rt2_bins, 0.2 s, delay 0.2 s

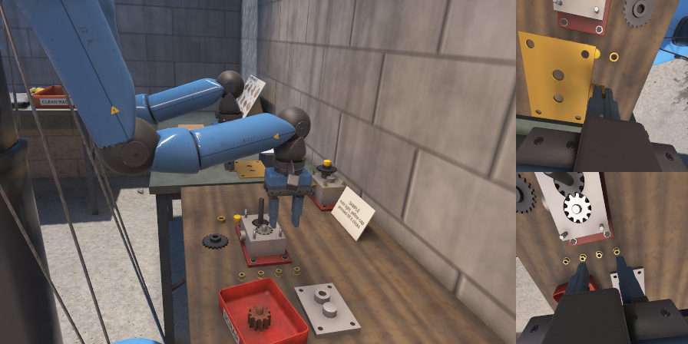R 489 -100 127, 0 1 -100, 100 -2 0, 42. L 401 166 169, 1 0 -100, -100 0 -1, 4. Base. Camera 257 -781 517, 22 91 -36, 97 -22 4

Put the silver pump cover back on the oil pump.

0 138 92 120 128 128 128 141 128 93 128 128 128 128 255 128 128 128
